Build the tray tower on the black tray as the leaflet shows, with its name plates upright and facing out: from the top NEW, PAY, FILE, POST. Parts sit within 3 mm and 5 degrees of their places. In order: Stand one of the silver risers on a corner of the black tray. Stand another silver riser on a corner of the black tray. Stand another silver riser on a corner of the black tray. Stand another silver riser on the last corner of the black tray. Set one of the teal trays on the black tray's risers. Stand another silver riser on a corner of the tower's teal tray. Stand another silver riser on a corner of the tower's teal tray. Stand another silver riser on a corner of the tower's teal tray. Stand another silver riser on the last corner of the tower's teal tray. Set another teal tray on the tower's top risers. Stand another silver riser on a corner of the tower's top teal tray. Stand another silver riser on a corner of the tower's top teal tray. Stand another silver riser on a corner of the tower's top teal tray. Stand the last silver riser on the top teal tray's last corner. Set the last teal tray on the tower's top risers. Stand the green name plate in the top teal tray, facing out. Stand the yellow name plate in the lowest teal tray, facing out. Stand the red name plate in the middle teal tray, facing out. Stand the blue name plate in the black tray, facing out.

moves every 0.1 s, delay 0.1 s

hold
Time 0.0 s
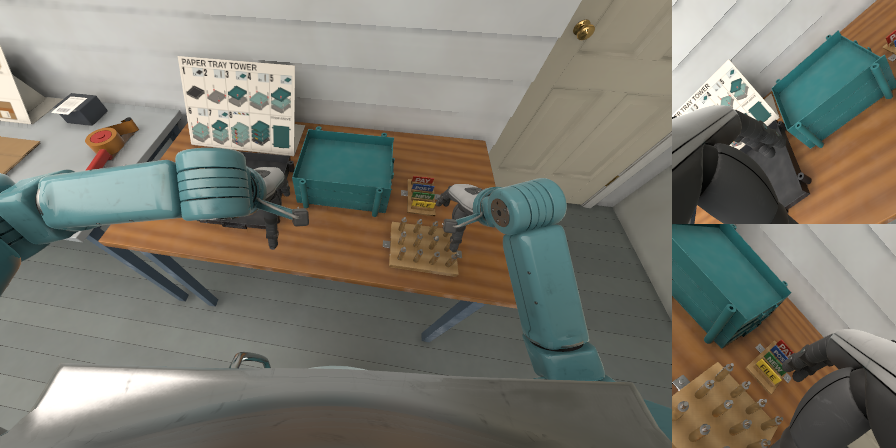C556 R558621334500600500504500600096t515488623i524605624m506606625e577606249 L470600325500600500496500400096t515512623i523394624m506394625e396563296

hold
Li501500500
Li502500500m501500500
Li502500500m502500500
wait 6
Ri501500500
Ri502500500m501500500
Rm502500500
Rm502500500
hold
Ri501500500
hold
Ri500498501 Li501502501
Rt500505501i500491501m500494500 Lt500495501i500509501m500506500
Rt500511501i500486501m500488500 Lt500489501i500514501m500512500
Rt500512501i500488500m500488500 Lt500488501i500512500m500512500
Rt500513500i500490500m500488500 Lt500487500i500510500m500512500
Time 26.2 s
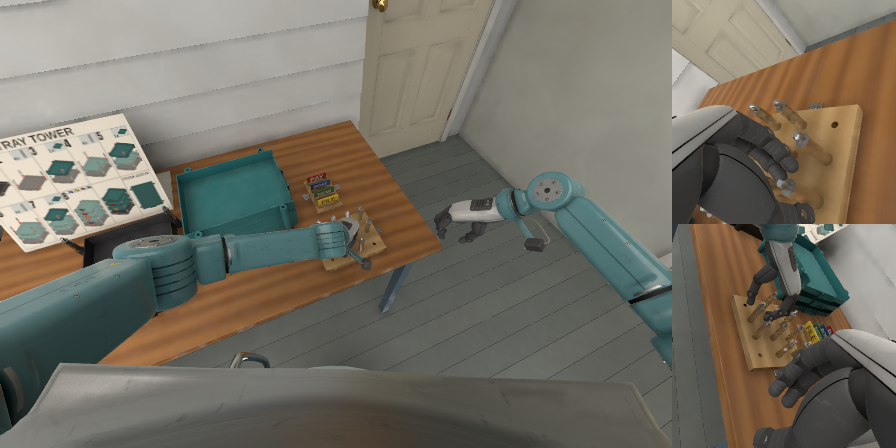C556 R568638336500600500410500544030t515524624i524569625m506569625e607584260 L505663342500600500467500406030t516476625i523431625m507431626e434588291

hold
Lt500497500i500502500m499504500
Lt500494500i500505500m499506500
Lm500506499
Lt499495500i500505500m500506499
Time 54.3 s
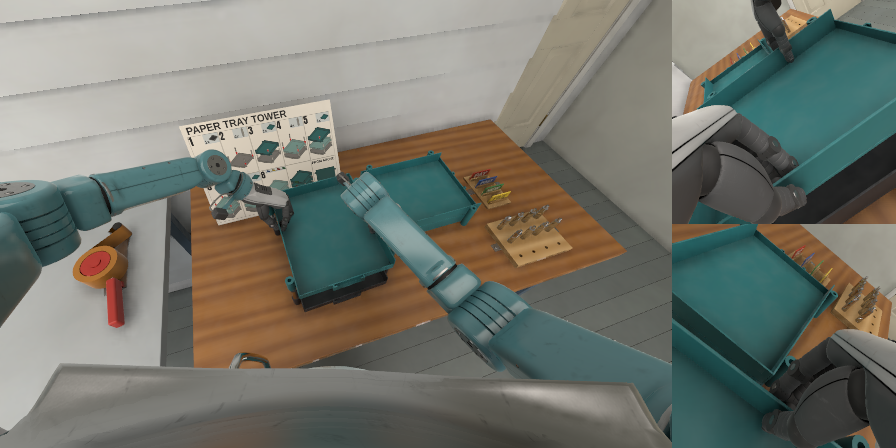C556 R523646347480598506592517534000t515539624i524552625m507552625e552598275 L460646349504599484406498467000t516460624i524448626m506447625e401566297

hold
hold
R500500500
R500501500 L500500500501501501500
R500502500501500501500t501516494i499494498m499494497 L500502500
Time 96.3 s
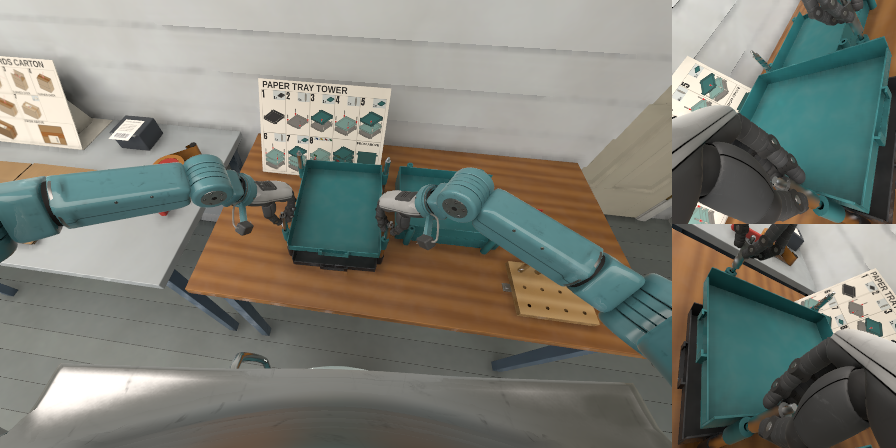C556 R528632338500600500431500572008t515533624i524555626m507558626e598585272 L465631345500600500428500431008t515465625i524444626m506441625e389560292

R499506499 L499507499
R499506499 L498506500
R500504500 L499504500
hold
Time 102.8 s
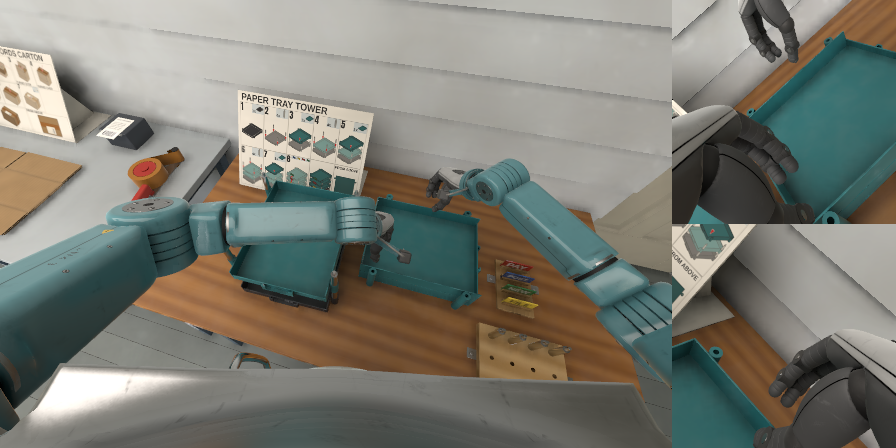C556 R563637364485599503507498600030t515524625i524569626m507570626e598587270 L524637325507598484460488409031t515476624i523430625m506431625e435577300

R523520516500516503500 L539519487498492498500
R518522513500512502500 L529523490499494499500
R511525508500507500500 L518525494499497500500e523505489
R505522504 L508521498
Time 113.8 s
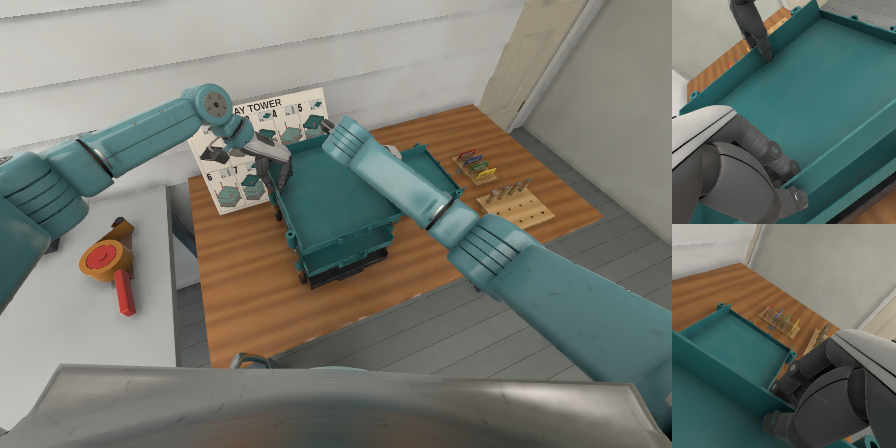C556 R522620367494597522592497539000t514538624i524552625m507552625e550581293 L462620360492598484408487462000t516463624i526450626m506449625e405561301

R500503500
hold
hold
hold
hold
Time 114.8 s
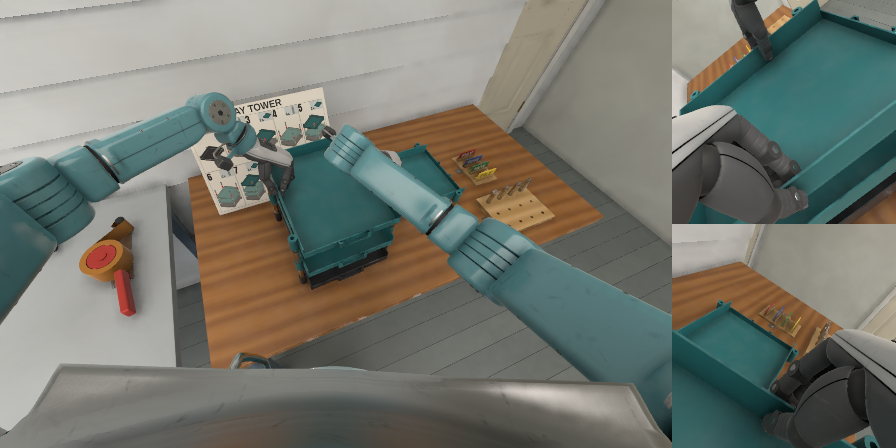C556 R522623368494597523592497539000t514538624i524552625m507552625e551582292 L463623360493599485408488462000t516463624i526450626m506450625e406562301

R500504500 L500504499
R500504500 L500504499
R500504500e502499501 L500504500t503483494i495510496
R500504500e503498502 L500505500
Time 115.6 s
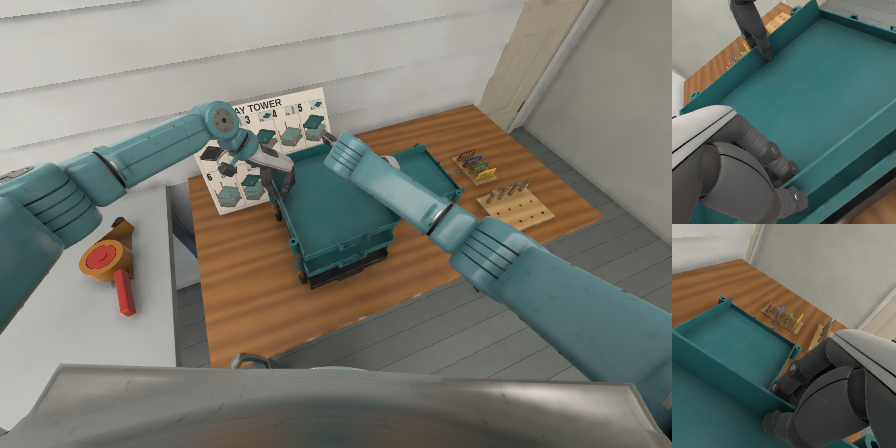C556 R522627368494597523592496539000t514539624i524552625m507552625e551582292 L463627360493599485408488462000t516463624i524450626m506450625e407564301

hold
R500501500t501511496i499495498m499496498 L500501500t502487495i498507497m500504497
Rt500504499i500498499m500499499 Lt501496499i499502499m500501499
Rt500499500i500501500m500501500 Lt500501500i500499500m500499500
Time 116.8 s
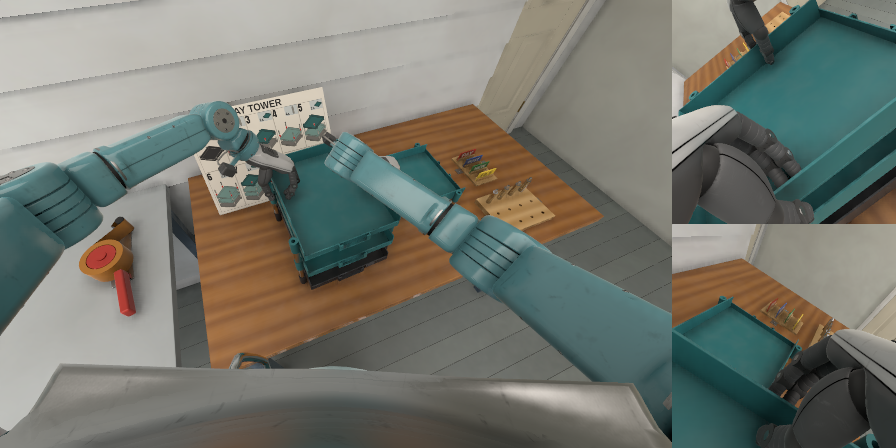C556 R522627368494597523592497539026t514526624i524567625m507567625e551581293 L463627360493599485408487462027t515476625i524434626m506434625e407564301

hold
Lm500499500
Lm500499500
R500498500 L499498500
R500488500 L499487500
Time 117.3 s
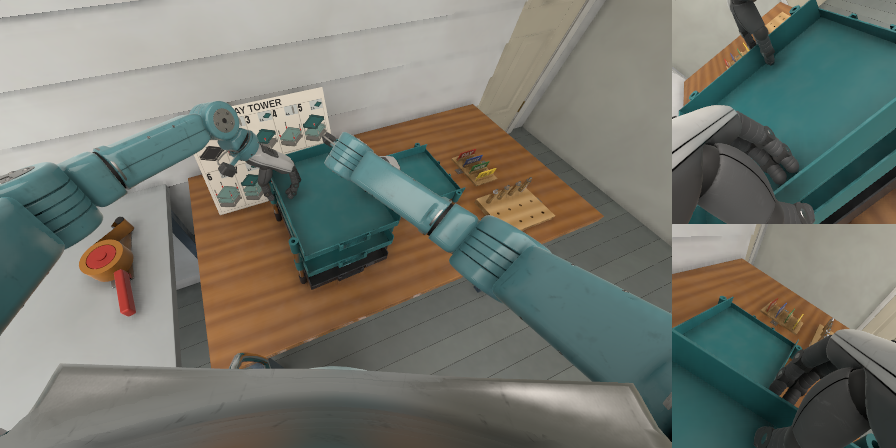C556 R522627368494597523592497539029t515525624i524569625m507569625e551581293 L463627360493599485408487462030t515475625i524430626m506431625e407564301

R501476500 L502476500501499500500
R506469498500496500500 L512469497501497500500
R513470496500492499500 L524468493501494500500
R519480494500488498500 L537479489502490499500
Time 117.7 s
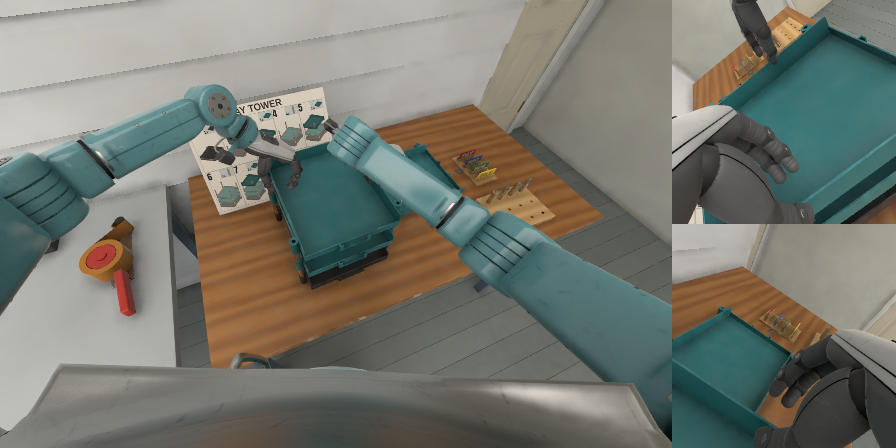C556 R524617367493597523590496543029t515525624i524569625m507569625e555580294 L466616359493599486410488459030t515475625i524430626m506431625e405561301

R521492493499484498500 L547492486503487499500e508497505
R521499493499482498500 L551499485504486500500
R521500493499481498500e540501490 L552498485504486499500
R522500492499481497500e540498489 L552498484504485499500
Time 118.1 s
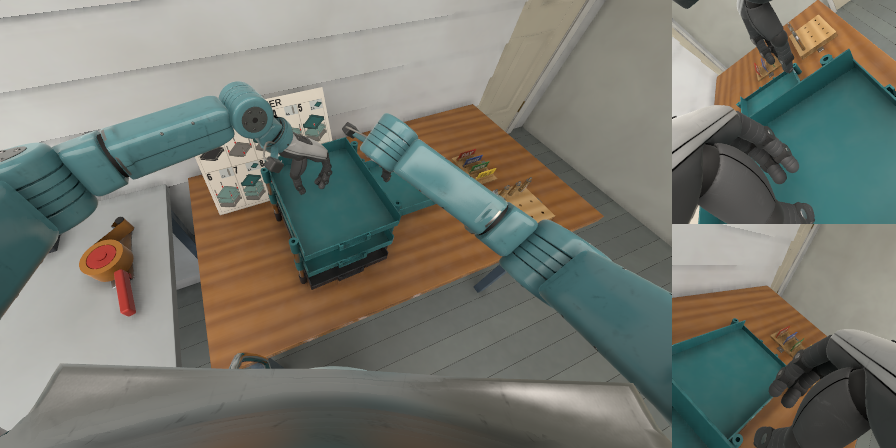C556 R533613364491597520577494563029t515525624i524569625m507569625e569582291 L486613354496599490419491442030t515475625i524430626m506431625e408559304

R522500492499482497500 L550499485504485499500
R522500493499482498500 L544499487503487499500
R522499493499482498500 L535499489503490499500
R521499493499482498500 L525499492502493500500
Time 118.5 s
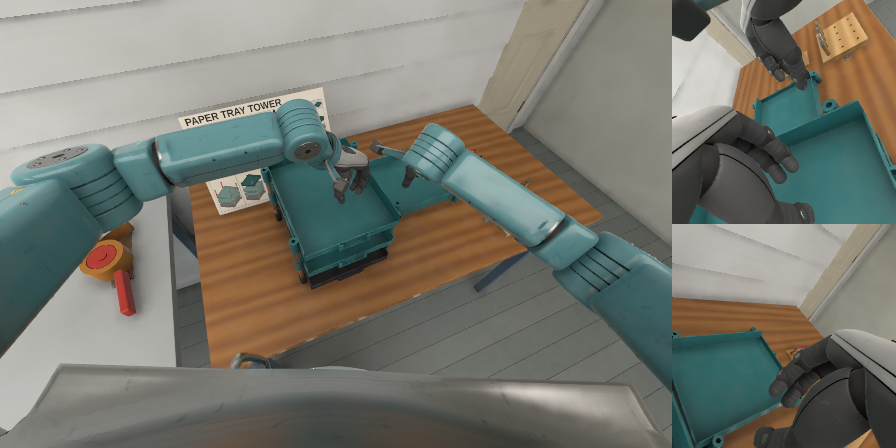C556 R542613361490598517556492582029t515525624i524569625m507569625e586581285 L506612348498600494432495427030t515475625i524430626m506431625e420561307

R521499493499482498500 L517500495501495500500
R521499493499481498500 L509501498
R522499492500481498500 L503501499
R522500492500482498500
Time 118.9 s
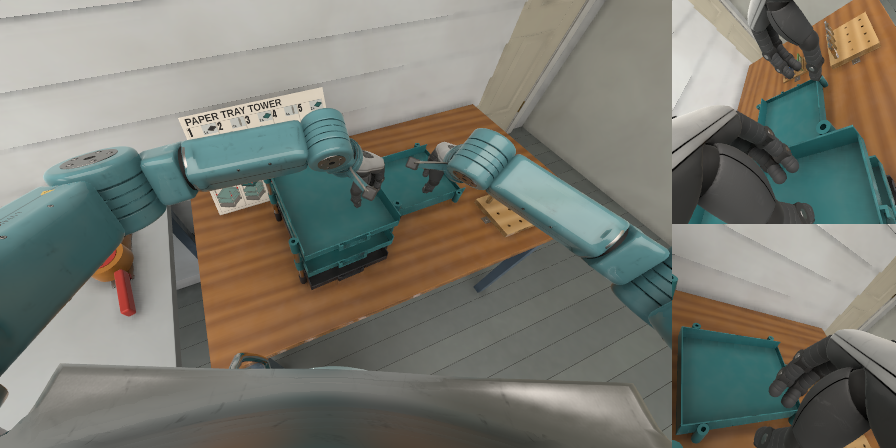C556 R551613357489599512531491595029t515525624i524569625m507569625e600577278 L512612346499600496437496423030t515475625i524430626m506431625e427563307

R521500493499482498500e527482484
R521499493499482498500
R522499493499482498500
R522499493499482498500
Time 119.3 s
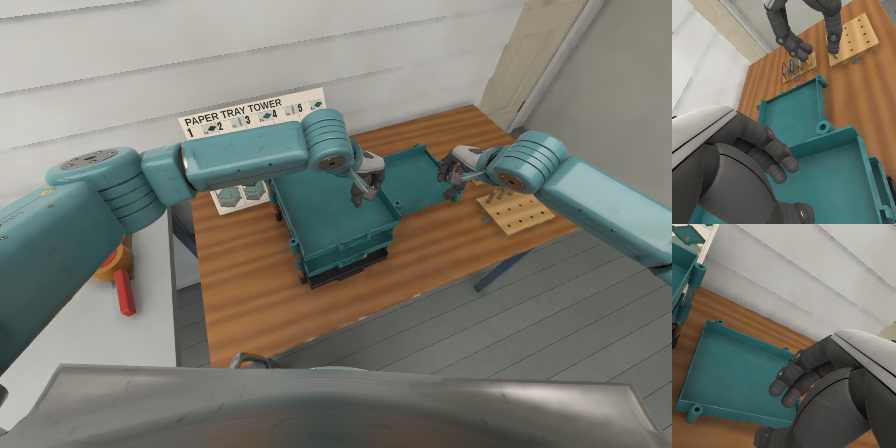C556 R560613354490599509504491600029t515525624i524569625m507569625e612570271 L512612346499600496437496423030t515475625i524430626m506431625e427563307

R522499493499482497500
R521499493499482497500
R521500493499482498500
R518500494500484498500
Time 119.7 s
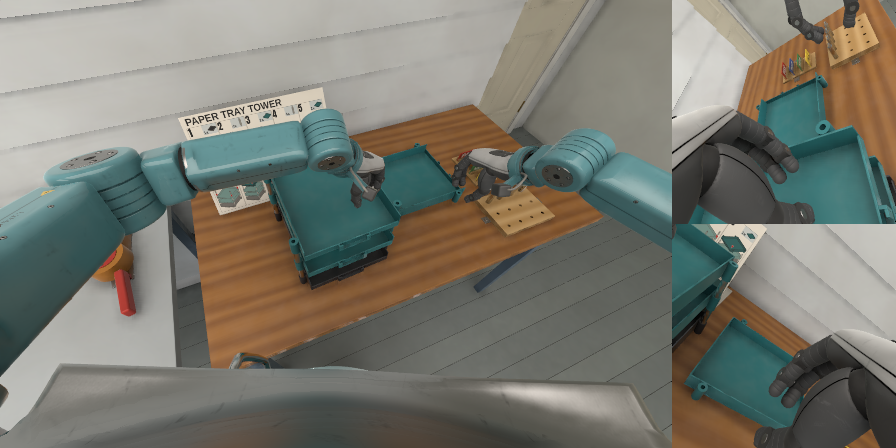C556 R570612350492600505477493597029t515525624i524569625m507569625e619563265 L512612346499600496437496423030t515475625i524430626m506431625e427563307

R515499495500487498500
R511499496499490499500
R507500497499493500500
hold
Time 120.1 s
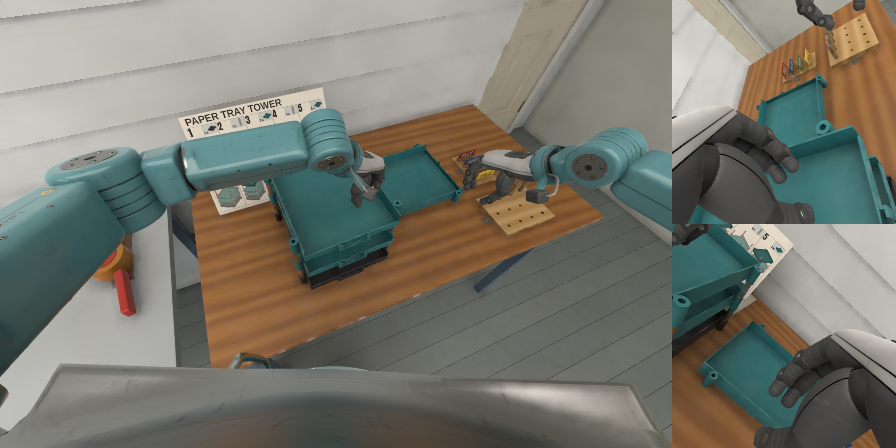C556 R576612348493600503459494591029t515525624i524569625m507569625e622559261 L512612346499600496437496423030t515475625i524430626m506431625e427563307

hold
R500500500
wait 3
R501500500
hold
hold
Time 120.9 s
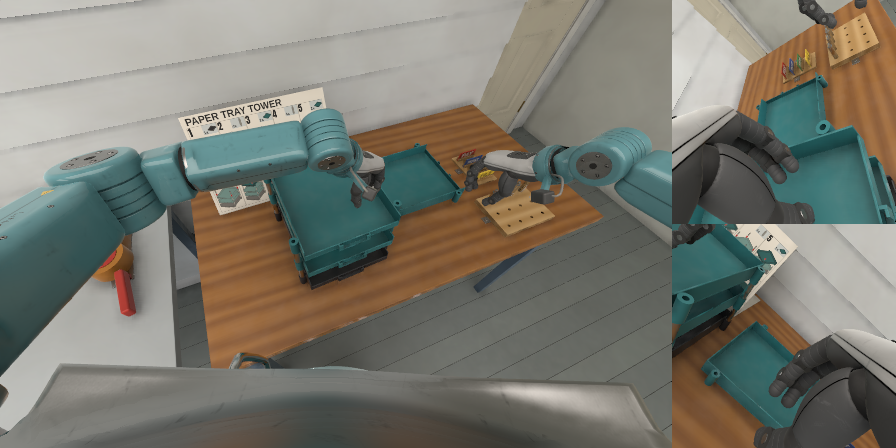C556 R576612348493600503458494591029t515525624i524569625m507569625e623559261 L512612346499600496437496423030t515475625i524430626m506431625e427563307

hold
B501498501
B503492502
L501500500500499500500 B505484503
R502501501500500500500 L502500501 B508476505
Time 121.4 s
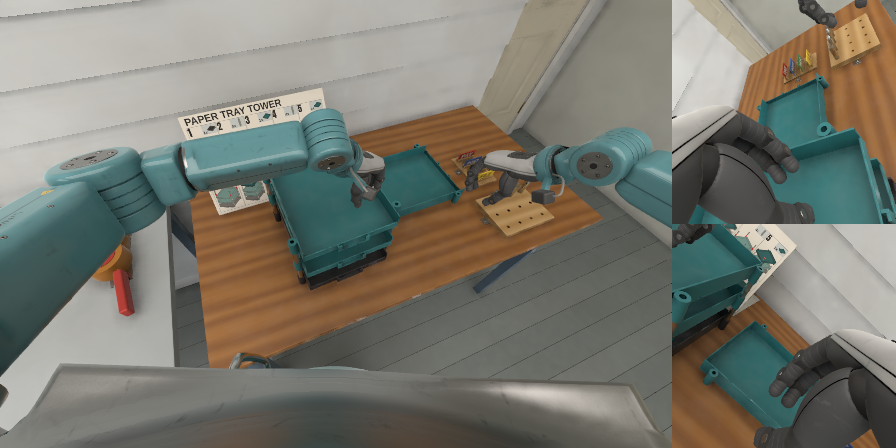C556 R577612348494600503458495591029t515525624i524569625m507569625e623559261 L513612346499600496437496423030t515475625i524430626m506431625e427563307

R502501500 L502500500500500500500 B510469506
L501500501 B513462508
B515455509
B517450510
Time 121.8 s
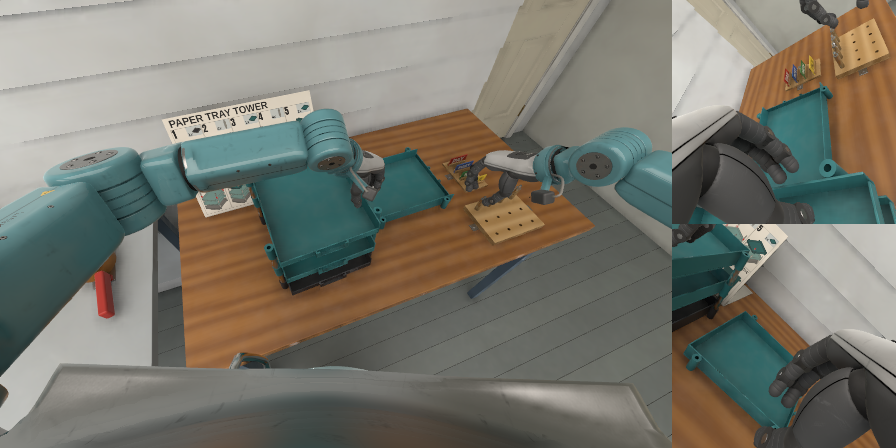C556 R577612348494600503458495591029t515525624i524569625m507569625e621559260 L512612346499600496437497422030t515475625i524430626m506431625e425563307

B519445511
B520441513
B521439513
B522437513
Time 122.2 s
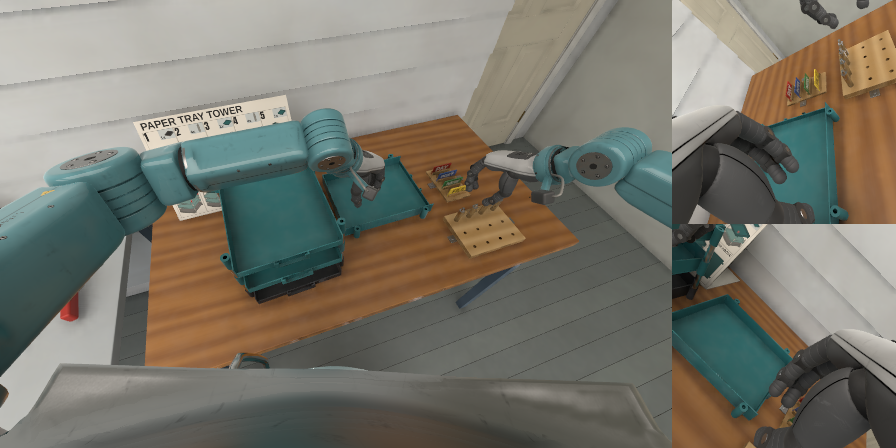C556 R577612348494600503458495591029t515525624i524569625m507569625e619559259 L512612346499600496437497422030t515475625i524430626m506431625e424563307

B522436514
B522436514
B521437513
B521439512
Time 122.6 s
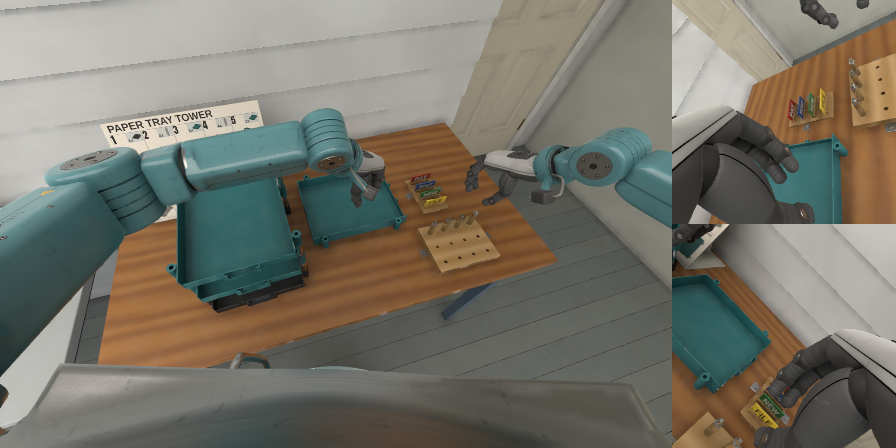C556 R576612348493600503458495591029t515525624i524569625m507569625e619559259 L512612346499600496437496422030t515475625i524430626m506431625e424563307

B520442512
B518446512
B516452511
B515457509
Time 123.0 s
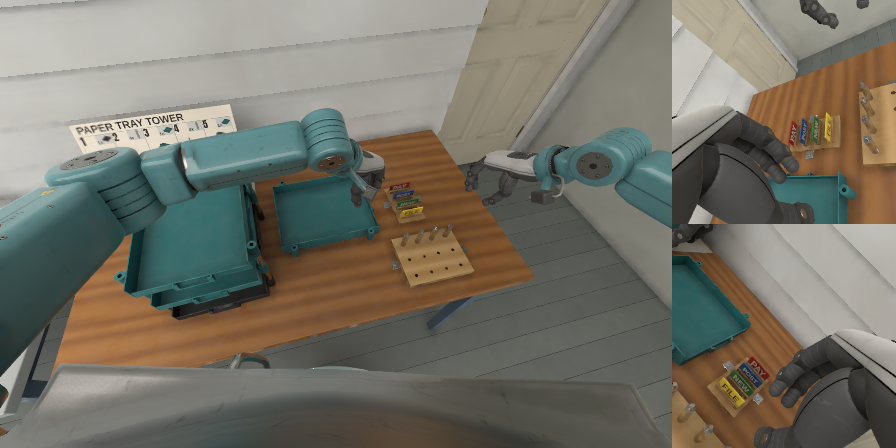C556 R576612348493600503458495591029t515525624i524569625m507569625e620559259 L512612346499600496437496422030t515475625i524430626m506431625e424563307

B513463507
B510470506
R499500500 B507478505
B504486503
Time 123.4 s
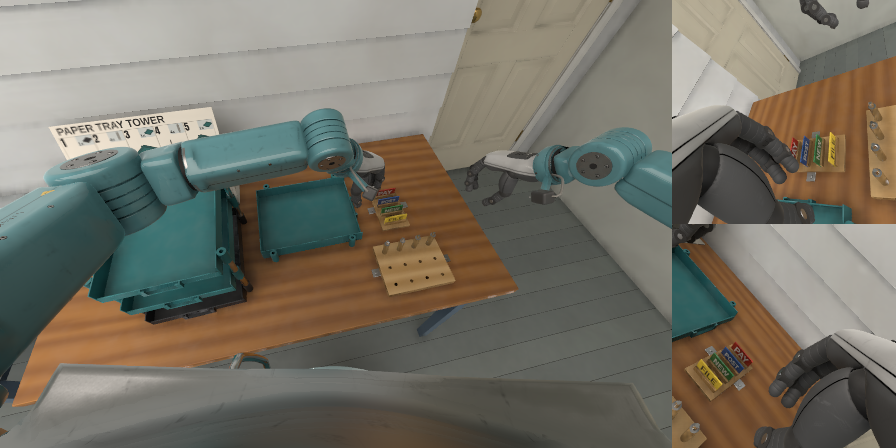C556 R576613348493600503458495591029t515525624i524569625m507569625e621559260 L512612346499600496437496422030t515475625i524430626m506431625e425563307

B502494501
hold
hold
hold
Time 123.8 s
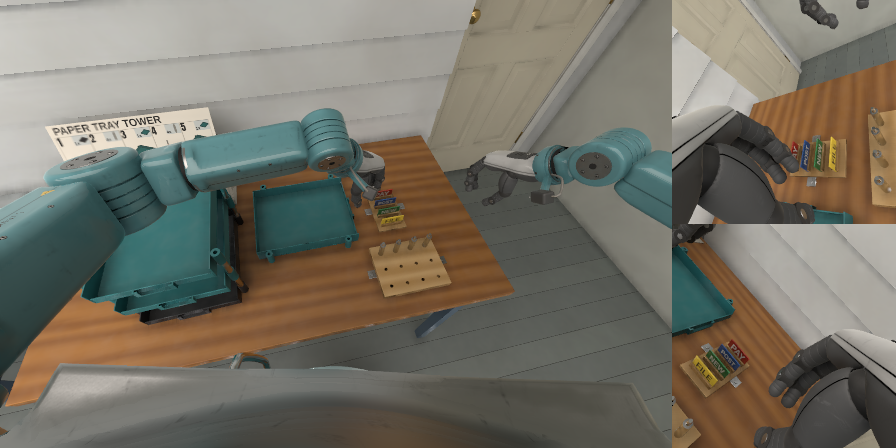C556 R576612348493600503458495591029t515525624i524569625m507569625e623559261 L512612346499600496437496422030t515475625i524430626m506431625e427563307

hold
R505506499500497500500 L506509499500499500500
R509512497500493499500 L511520498501497500500
R514519495500489498500 L517530496501495500500
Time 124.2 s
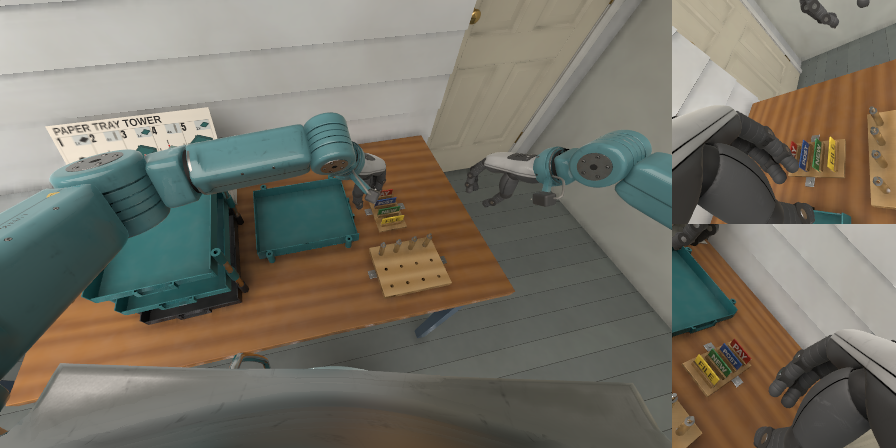C556 R578614348494600503455495589029t515525624i524569625m507569625e623559261 L514615346499600496438497422030t515475625i524430626m506431625e428564307

R517523494500486498500 L521536495501495500500
R519525494500485498500 L522539495502495500500
R519525494499485498500 L522540495502494499500
R519525494499485498500 L521541496502494499500
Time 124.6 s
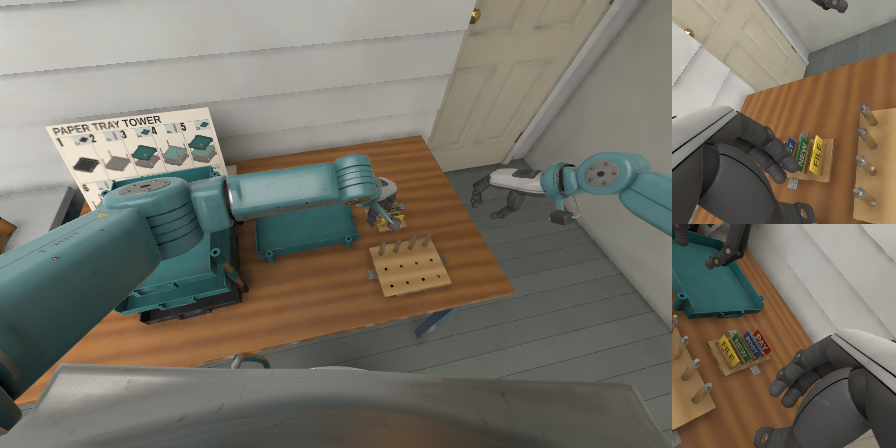C556 R585624345496600501438497578029t515525624i524569625m507569625e622560260 L523630344499600498444498417030t515475625i524430626m506430625e438572304

R518524494500485498500 L518541496502495500500e528515486
R516521495500487498500 L512543497e524513486
R513517496500490498500 L506544499501499500500e521514485
R509513497500493498500 L502539500e517513486
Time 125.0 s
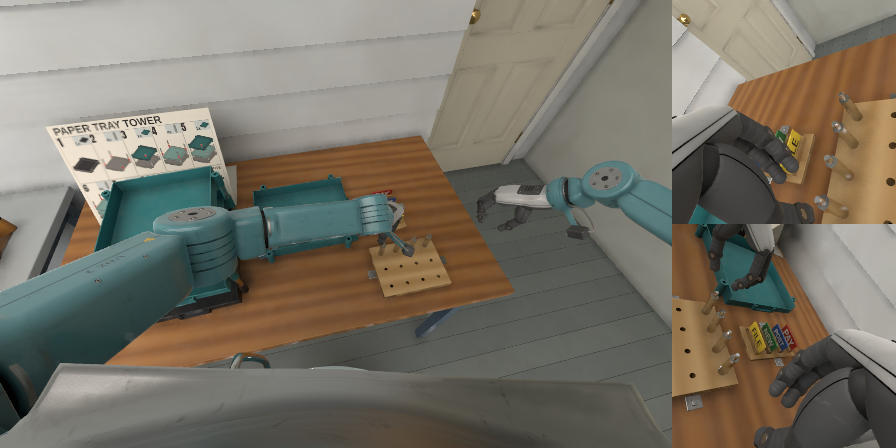C556 R592634343498600500423499564029t515525624i524569625m507569625e620565262 L529649343499600499449499414030t515475625i524430626m506430625e450579298

R506508498500495499500 L500531500e514509489
R503504499500497499500 L500523500
L500516500
L500508500
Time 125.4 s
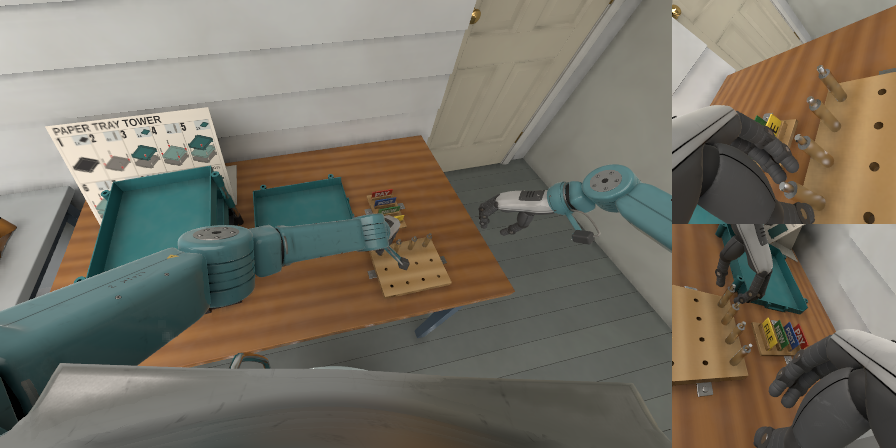C556 R595637342500600500419500559029t515525624i524569625m507569625e618567263 L530661342500600500449500414030t515475625i524430626m506430625e457583292

L500502500
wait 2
Lt500494500i500506500m500505500
hold
Lt500494500i500506500m500505500
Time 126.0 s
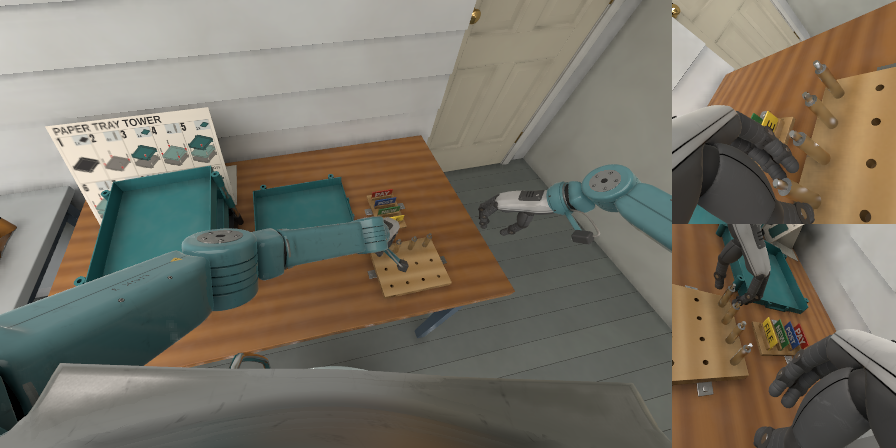C556 R595637342500600500419500559029t515525624i524569625m507569625e618567263 L530662342500600500449500414027t515474625i524432626m506432625e458584291

Lt500495500i500506500m500505500
Lt500495500i500506500m500505500
Lt500495500i500507500m500505500
Lt500495500i500507500m500505500
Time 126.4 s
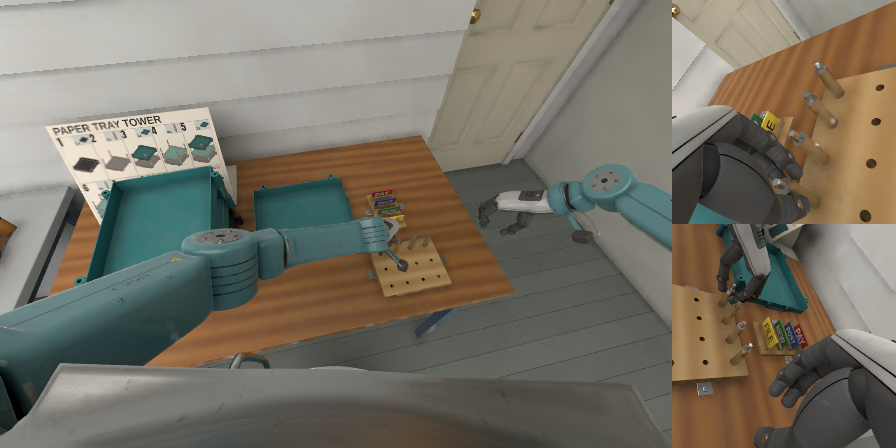C556 R595637342500600500419500559029t515525624i524569625m507569625e618566263 L530662342500600500449500414013t515467625i524440626m506439625e458584291

Lt500500499m500506500
Lt500496499i499502499m500501499
hold
L500494500t500495499
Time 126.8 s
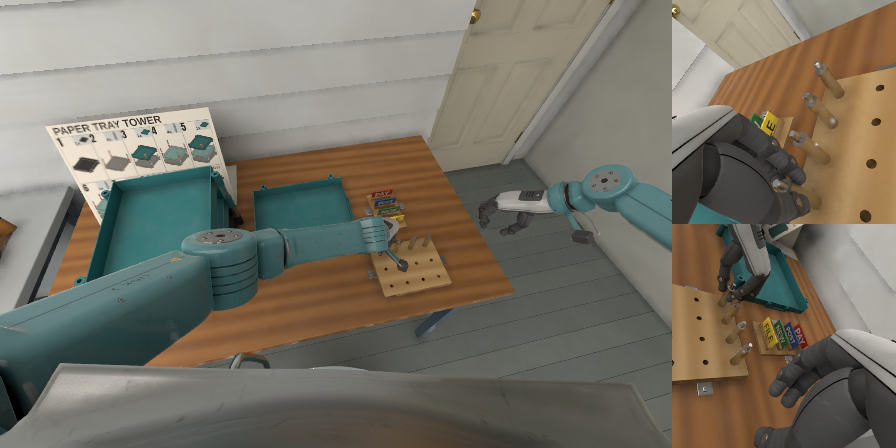C556 R595637342500600500419500559029t515525624i524569625m507569625e618566263 L530662342500600500449500414008t515467625i524445626m506443626e458584291

L500484500i500501499
L499471500
L499459500
L497454502e480484517
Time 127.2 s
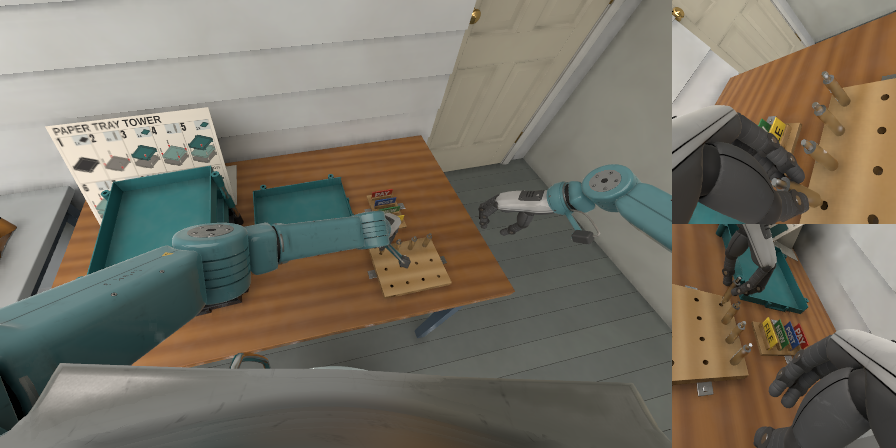C556 R595637342500600500419500559029t515525624i524569625m507569625e618566263 L529655342500600500449500414008t515465625i524443626m506441625e454582294

L494453505500502500500e480480518
L487456510499506500500
L480461516499510500500
L475465520500513500500
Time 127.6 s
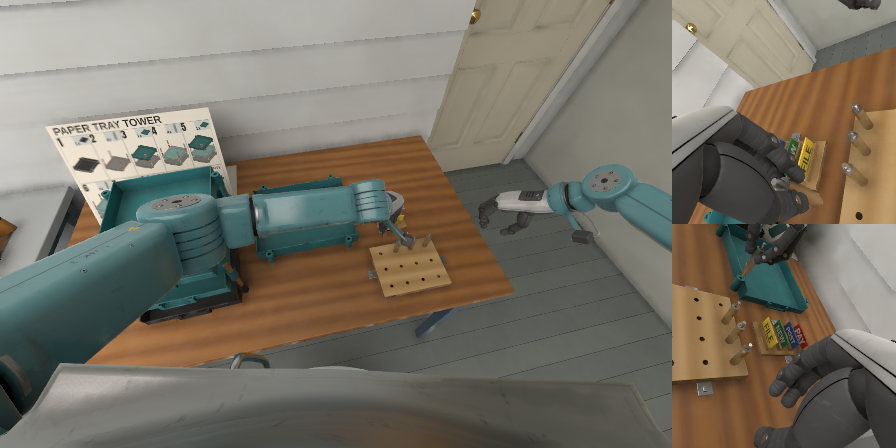C556 R595637342500600500419500559029t515525624i524569625m507569625e618567263 L526636345500600500446500416008t515465625i524443626m506441625e444575301

L472467522500515500500
L472467523499515500500
L472467523499514500500
R494501501 L472467523500514500500
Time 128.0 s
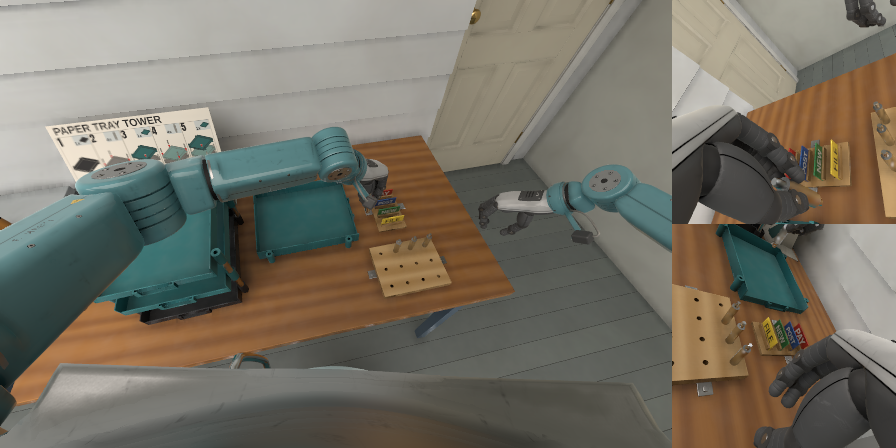C556 R595637342500600500419500559029t515525624i524569625m507569625e618567263 L515621354500600500430500429008t515465625i524443626m506441625e432565307

R483503504 L471468523500514500500
R470505507 L474470521500513500500
R458507510 L478475517500511500500
R452509511 L483481513500509500500
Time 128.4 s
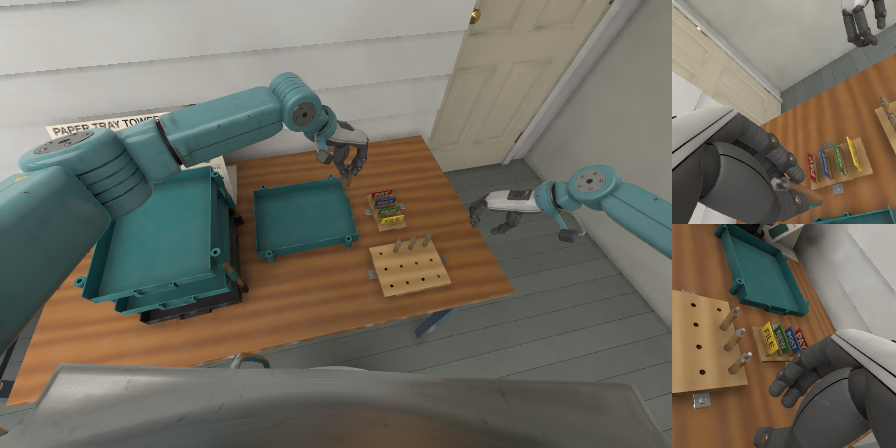C556 R588638343500600500419500559029t515525624i524569625m507569625e617568265 L503607363500600500417500444008t515465625i524443626m506441625e424557309

R450510511 L488486510500506500500
R456518510 L492492506499503501500
R468531507e477516515 L497496503
R481539503
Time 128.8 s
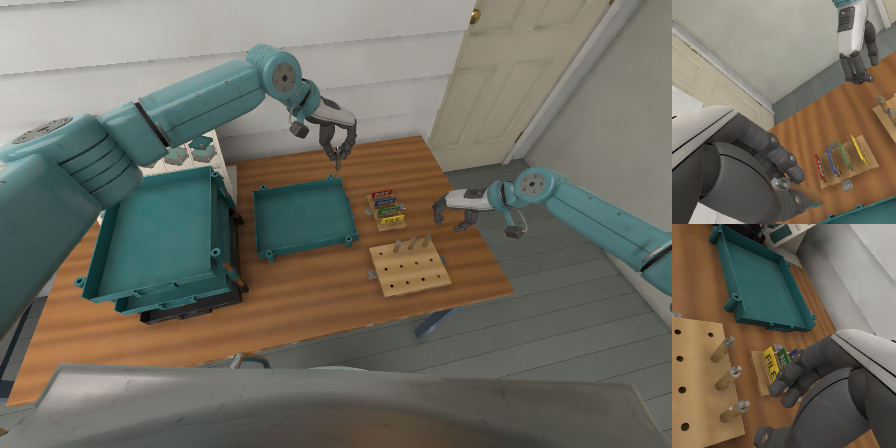C556 R567643348500600500419500559029t515525624i524569625m507569625e609574272 L498601368500600500412500453008t515465625i524443626m506441625e423554310

R493538501
R499531500
R500522500
R500514500500500500500
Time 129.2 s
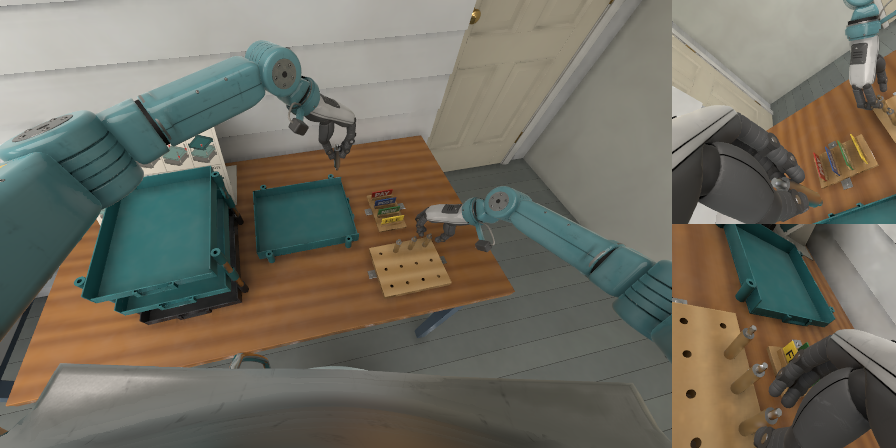C556 R563659349500600500419500559029t515525624i524569625m507569625e600581275 L498600368500600499412500453008t515465625i524443626m506441625e423553310

hold
hold
hold
hold
